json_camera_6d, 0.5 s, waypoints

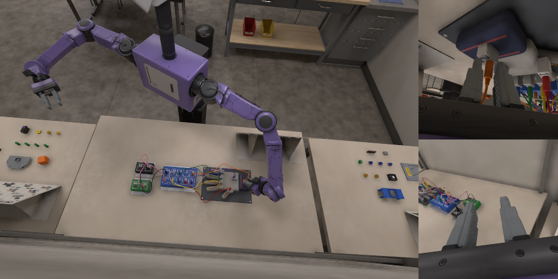R -730 -165 931, 51 85 -14, -84 45 -30, 34. L 216 237 1113, -45 -5 89, -75 56 -35, 19. Base. Camera 1960, 6 -47 -88
{"right": {"position": [-0.730, -0.165, 0.931], "rotation": [0.191, -0.273, -0.943, -0.839, 0.453, -0.301], "gripper": 0.034}, "left": {"position": [0.216, 0.237, 1.113], "rotation": [0.484, 0.825, 0.291, -0.748, 0.563, -0.351], "gripper": 0.019}, "base": [0.000, 0.000, 0.000]}

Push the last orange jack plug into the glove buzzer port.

{"right": {"position": [-0.730, -0.164, 0.931], "rotation": [0.191, -0.272, -0.943, -0.839, 0.454, -0.301], "gripper": 0.034}, "left": {"position": [0.228, 0.237, 1.087], "rotation": [0.484, 0.825, 0.292, -0.749, 0.563, -0.350], "gripper": 0.019}, "base": [0.000, 0.000, 0.000]}
